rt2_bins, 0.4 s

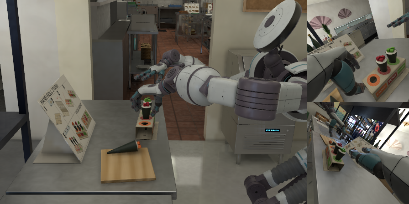R 721 -328 139, 27 32 -91, 58 70 42, 59, tips 89 108 107, 47 180 116, 8 194 121. L 735 67 152, 18 -26 -95, -89 36 -27, 52, tips 22 -22 153, 30 -94 154, 6 -94 155. Base. Camera 673 1485 660, 2 -95 -31, -100 -3 2

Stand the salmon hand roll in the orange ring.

0 128 128 128 128 128 128 130 128 128 128 128 128 128 128 128 128 128 155 121 167 106 87 143 128 128 128 128 128 128 128 128 128 128 128 128
